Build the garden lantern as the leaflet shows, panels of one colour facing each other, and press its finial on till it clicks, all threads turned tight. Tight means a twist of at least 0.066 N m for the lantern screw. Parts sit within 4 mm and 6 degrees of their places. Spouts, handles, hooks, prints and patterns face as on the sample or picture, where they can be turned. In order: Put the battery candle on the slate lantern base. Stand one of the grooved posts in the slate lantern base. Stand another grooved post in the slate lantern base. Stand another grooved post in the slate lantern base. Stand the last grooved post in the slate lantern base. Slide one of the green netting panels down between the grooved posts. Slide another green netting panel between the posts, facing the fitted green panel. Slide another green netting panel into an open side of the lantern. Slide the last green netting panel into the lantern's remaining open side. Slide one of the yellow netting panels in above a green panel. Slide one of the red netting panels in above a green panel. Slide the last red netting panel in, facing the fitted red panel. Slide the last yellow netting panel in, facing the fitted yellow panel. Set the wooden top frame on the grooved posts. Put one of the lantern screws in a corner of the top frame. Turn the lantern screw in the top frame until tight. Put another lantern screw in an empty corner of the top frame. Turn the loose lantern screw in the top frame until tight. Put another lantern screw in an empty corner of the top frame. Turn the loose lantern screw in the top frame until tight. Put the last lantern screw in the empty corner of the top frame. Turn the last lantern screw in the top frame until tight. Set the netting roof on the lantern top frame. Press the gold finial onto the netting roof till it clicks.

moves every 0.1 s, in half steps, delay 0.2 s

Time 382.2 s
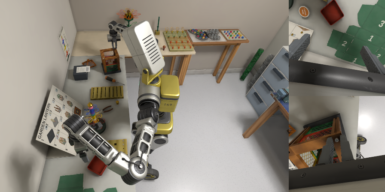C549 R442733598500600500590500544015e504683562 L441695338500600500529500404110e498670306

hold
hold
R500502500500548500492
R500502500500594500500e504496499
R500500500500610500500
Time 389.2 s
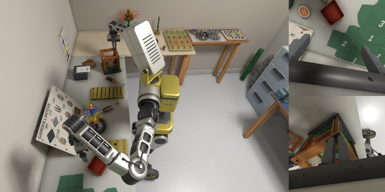C549 R441733598500600500595500470007e504682562 L441695338500600500529500404110e498671306

R500500500500612500500
R500500500500612498500
R500500500498612498500
R500500500500612500500
R502500500500612500500e502496500
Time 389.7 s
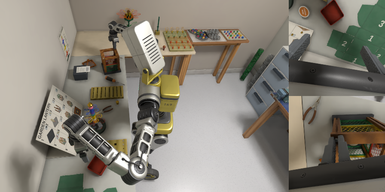C549 R441733598500600500532500405007e504683562 L441695338500600500529500404110e498671306

R502500500500610500500
R500500500498610500500
R500500498498612500500
R500500498500612500500
R500500498500612500500
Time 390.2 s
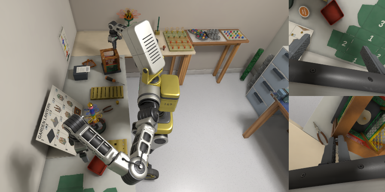C549 R442733598500600500435500424007e504683562 L440695338500600500529500404110e498670306

R500500498500612500500
R500500498498612500500e498494500 Le500500502
R498500498498610500500
R498500500500610500500
R500500500500612500500
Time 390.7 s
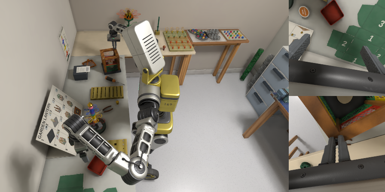C549 R442733598500600500402500519007e504682562 L441695338500600500529500404110e498670306

R500500500500612500500
R500500500500612500500
R500500498500612500500
R500500498500604500500
R500500500500566500500
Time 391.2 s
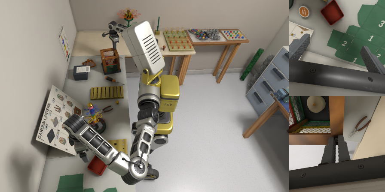C549 R442733598500600500466500594007e504683562 L440695338500600500529500404110e498670306

hold
hold
hold
R500500500500454500508
R500500500500408500500e502492500 Le500500500
